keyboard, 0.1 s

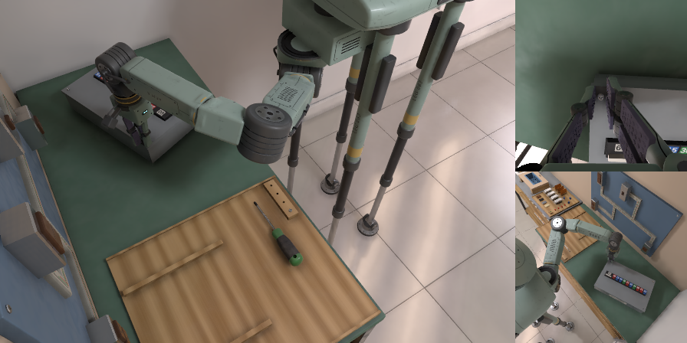R -309 828 731, 0 100 0, -82 0 57, 14. Base. Camera 923, -1 80 60, 100 1 0

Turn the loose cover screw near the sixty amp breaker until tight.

> d1 q12
